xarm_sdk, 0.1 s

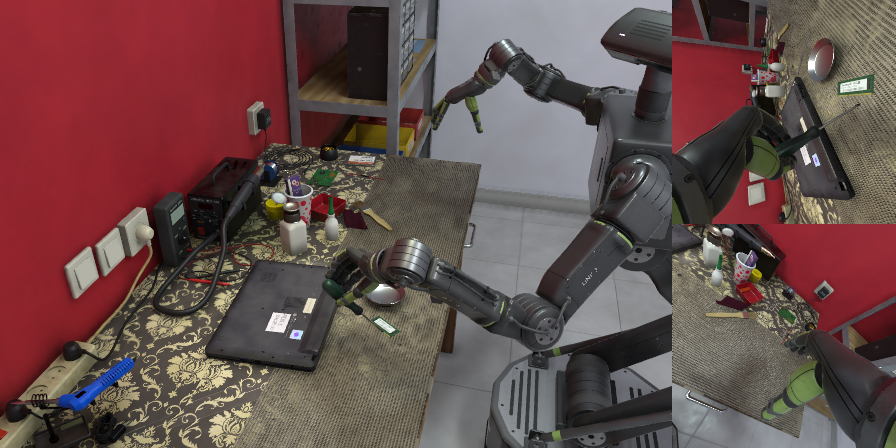R 439 -225 219, 0 0 -100, 100 0 0, 96, tips 15 -12 123, 21 106 124, 4 106 125, -13 107 122, -28 104 102. L 573 441 123, 65 16 -74, -25 97 -2, 20, tips 16 -27 124, 21 -62 125, 4 -62 125, -12 -62 121, -28 -59 109. Camera 285 1382 880, 26 -82 -52, -96 -29 -2
right.set_servo_cartesian([439.3, -225.2, 219.0, -179.8, 0.1, 90.0])
right.set_gripper_position(850)
right.move_thumb(15.0, -12.0, 123.1)
right.move_index(21.1, 105.7, 124.2)
right.move_middle(4.0, 106.3, 125.3)
right.move_ring(-12.5, 106.7, 121.6)
right.move_little(-28.1, 104.4, 102.2)
left.set_servo_cartesian([573.4, 440.6, 123.3, -178.5, 42.3, -164.3])
left.set_gripper_position(176)
left.move_thumb(15.5, -27.1, 124.1)
left.move_index(21.0, -62.2, 125.4)
left.move_middle(4.4, -61.9, 124.7)
left.move_ring(-12.5, -62.0, 121.5)
left.move_little(-27.6, -58.7, 109.2)

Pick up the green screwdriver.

right.set_servo_cartesian([439.2, -225.3, 219.0, -179.9, 0.1, 90.0])
left.set_servo_cartesian([576.2, 435.8, 133.7, -180.0, 50.7, -167.8])
left.set_gripper_position(48)
left.move_thumb(16.5, -39.8, 120.7)
left.move_index(20.1, -54.5, 123.1)
left.move_middle(4.6, -58.0, 123.3)
left.move_ring(-12.4, -60.5, 120.8)
left.move_little(-27.3, -58.0, 109.2)
